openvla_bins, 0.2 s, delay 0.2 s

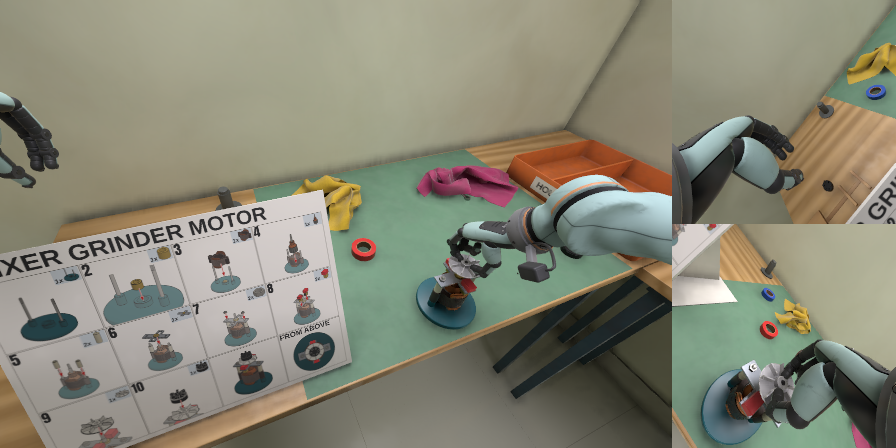R 225 72 490, -2 75 66, -54 -57 62, 8, tips 14 24 91, 15 50 92, 5 38 53. L -347 -63 322, -2 73 68, 22 67 -71, 23, tips 13 -22 104, 20 -57 105, 5 -57 106. Base. Camera 508, 2 -73 -69

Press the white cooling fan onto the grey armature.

128 128 128 128 128 128 0 128 128 128 128 128 128 128 128 128 128 128 128 128 128 128 72 128 128 128 128 128 128 128 128 128 128 128 128
